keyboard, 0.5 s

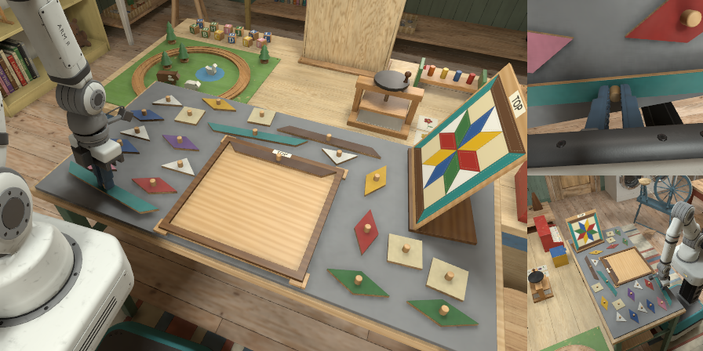R -365 630 579, -6 99 -11, 85 0 -52, 12. Camera 680, 0 72 69, 100 -1 0

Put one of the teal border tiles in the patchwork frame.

> d79 r35 w11 i3 q32 x12
